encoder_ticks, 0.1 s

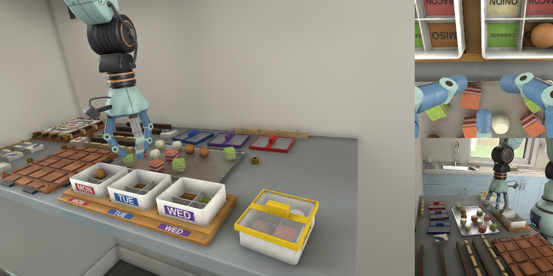R joints -23 17 124 -5 34 -47, 342 156 931, -2 0 -100, 27 96 -1, 40, tips 0 -28 147, 24 14 146, -24 14 147. Torso joints 279. Base. Camera 63 -368 1146, 66 67 -34, 68 -73 -11
1781,2236,3456,1994,2432,1514,40,0,-28,147,24,14,146,-24,14,147,279,0,0,2048

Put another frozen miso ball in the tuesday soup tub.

1836,2289,3363,2002,2464,1337,40,0,-29,147,24,15,146,-24,14,147,279,0,0,2048
